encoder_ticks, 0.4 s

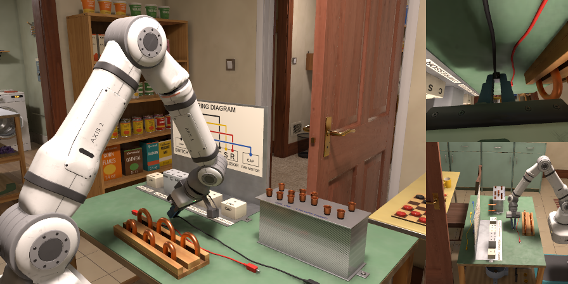R joints -2 29 123 61 51 37, 483 164 855, -5 68 -73, -100 -8 0, 11. Torso joints 423. Base. Camera -118 -631 1296, 67 70 -23, 72 -69 -1
2029,2376,3445,2744,2632,2472,11,423,0,0,2048

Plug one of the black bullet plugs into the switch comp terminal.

1911,2349,3347,2545,2643,2643,0,423,0,0,2048
